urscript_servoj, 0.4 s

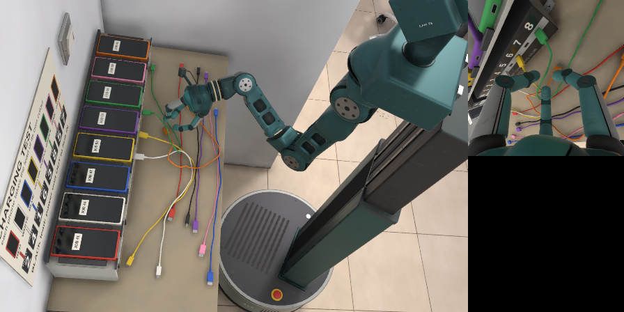R joints 14 2 120 59 -68 132, 507 63 77, 46 40 -79, -59 -52 -61, 26, tips 0 -21 153, 19 11 153, -19 11 153. Torso joints 663. Base. Camera 205 733 1228, 7 -49 -87, -89 -41 17
servoj([0.2369, 0.0301, 2.0963, 1.0318, -1.1903, 2.2988])
rq_move(210)
set_thumb([0.000, -0.021, 0.153])
set_index([0.019, 0.011, 0.153])
set_middle([-0.019, 0.011, 0.153])
set_torso([0.663])
set_base([0.000, 0.000, 0.0000])

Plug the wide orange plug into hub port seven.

servoj([0.1884, 0.0839, 2.0644, 0.9316, -1.2536, 2.3613])
set_thumb([0.000, -0.020, 0.153])
set_middle([-0.018, 0.011, 0.153])
set_base([0.000, 0.000, -0.0002])
